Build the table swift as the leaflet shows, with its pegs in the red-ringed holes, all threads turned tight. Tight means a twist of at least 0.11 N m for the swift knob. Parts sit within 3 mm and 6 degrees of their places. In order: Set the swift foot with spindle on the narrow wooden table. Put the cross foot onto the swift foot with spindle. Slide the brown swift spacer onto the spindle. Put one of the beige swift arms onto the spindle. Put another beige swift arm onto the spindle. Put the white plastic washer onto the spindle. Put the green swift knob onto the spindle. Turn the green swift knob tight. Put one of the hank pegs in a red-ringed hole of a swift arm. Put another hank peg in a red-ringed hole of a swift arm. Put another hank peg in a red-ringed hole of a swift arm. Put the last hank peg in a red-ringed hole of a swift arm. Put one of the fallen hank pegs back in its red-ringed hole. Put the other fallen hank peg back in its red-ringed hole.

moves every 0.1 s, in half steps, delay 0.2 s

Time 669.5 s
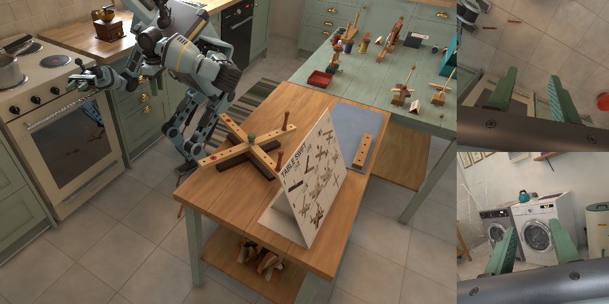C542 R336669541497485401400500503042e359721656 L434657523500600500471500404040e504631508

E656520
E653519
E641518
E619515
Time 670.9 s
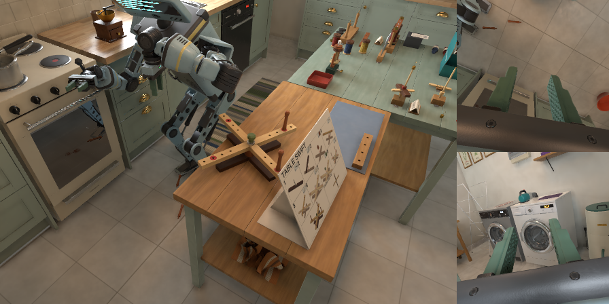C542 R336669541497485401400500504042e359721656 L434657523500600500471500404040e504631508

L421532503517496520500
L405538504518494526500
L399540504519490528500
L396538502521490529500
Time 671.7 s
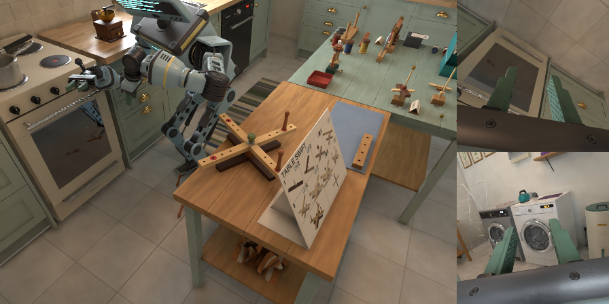C542 R336669541497485401400500504042e359721656 L399671525468592522479516404040e490641504

L405530498519484530500
L408530495517482528500
L412528493517482528500
L416528492519482528500
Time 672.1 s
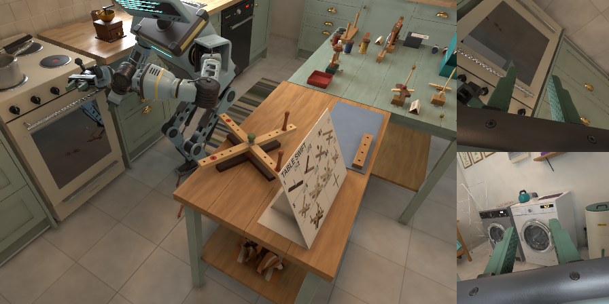C542 R336669541497485401400500504042e359721656 L378678524447579530486526405040e482649503

L420526491519482528500
L423524488516480526500
L427522487516480526500
L431522486518480526500
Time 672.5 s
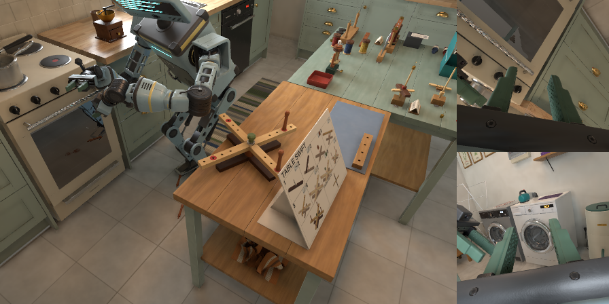C542 R336669541497485401400500504042e359721656 L360684522429563531492537407040e475658504

L437520484518478526500e474536510
L440518483518478526500
L446516481518478524500
L450518480517476522500
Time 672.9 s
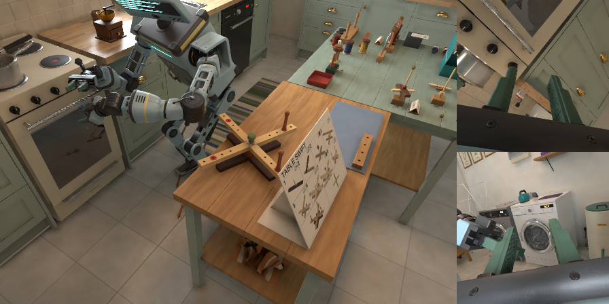C542 R336669541497485401400500504042e359721656 L347688520416547527498547412040e470665506

L456514478518476524500
L459516477518476524500
L465516473517476522500
L468514476517478522500e471494507
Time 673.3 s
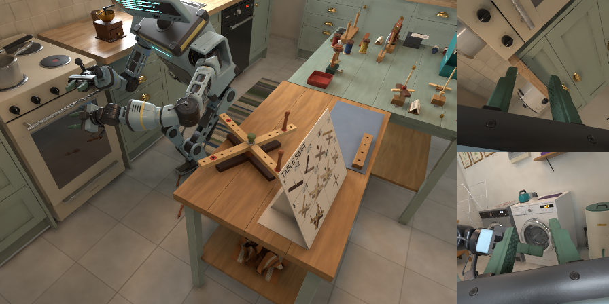C542 R336669541497485401400500504042e359721656 L334692514405526515504560420040e464675510

L473512475519478521500
L479512471519476521500
L482516470518476519500
L484514469518476519500
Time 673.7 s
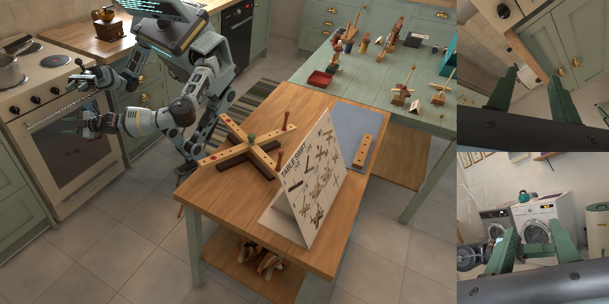C542 R336669541497485401400500504042e359721656 L328695510401511503506570429040e459675512

L489514472518476519500
L494514473518476519500
L498514471520476519500
L500516473520476519500
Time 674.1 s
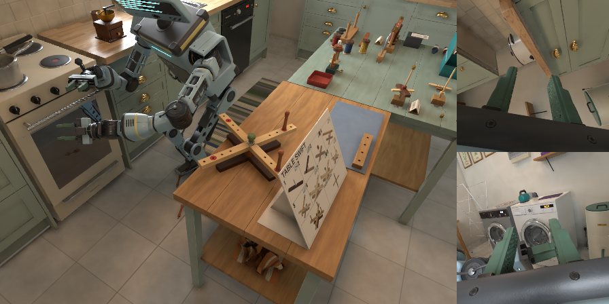C542 R336669541497485401400500504042e359721656 L325698503402495483506582443040e454683517

L504516472520476519500
L508518472520476519500
L513518473520476517500e484524524
L515520474522476516500e486522523
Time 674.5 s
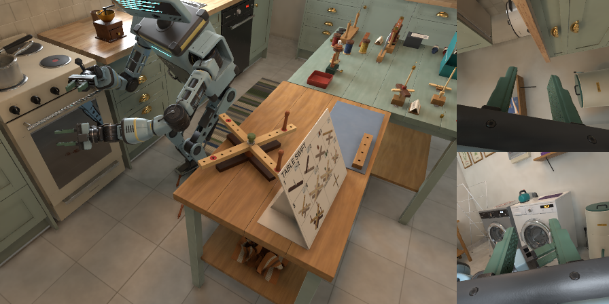C542 R336669541497485401400500504042e359721656 L325702496408486464503590457040e450691523

L516520476522476518500e487524525
L518526478522476518500
L522526477522476516500
L525528480522476516500
